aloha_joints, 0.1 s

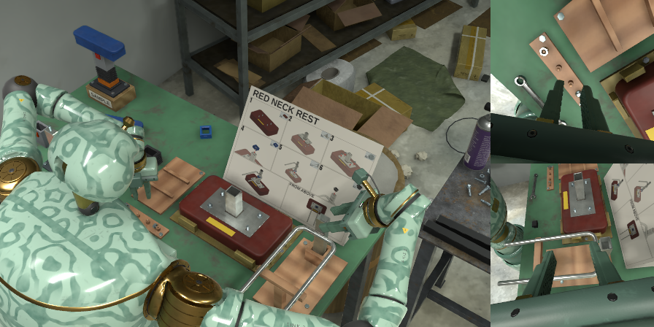R joints 66 63 -41 90 -97 115 -104, 470 -295 261, -7 74 -67, 100 9 -1, 47. L joints 103 57 -113 132 -127 88 93, 359 226 92, 2 -1 -100, 68 -74 2, 24. Torso joints 324. Base. Camera -290 -664 1298, 54 44 -72, 61 -79 -2
[1.797, 0.994, -1.970, 2.305, -2.215, 1.533, 1.625, 0.22, 1.156, 1.092, -0.718, 1.570, -1.688, 2.009, -1.820, 0.42, 0.324, 0.000, 0.000, 0.000]

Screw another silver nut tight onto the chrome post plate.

[1.826, 1.154, -2.039, 2.321, -2.233, 1.515, 1.638, 0.25, 1.160, 1.091, -0.719, 1.568, -1.690, 2.012, -1.820, 0.42, 0.323, 0.000, 0.000, 0.000]
